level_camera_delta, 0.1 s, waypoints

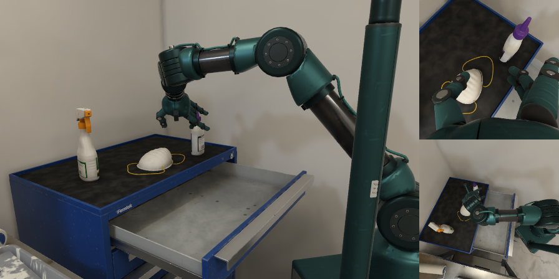R -113 222 1115, -2 76 65, 100 -3 7, 77, tips 0 -49 144, 35 100 131, 12 46 147, -12 46 147, -35 101 131. Camera 474, 0 25 97, 100 1 0

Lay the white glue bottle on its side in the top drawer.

R524509512517524500501t500500500i500503497m500501500r500501500l500503497
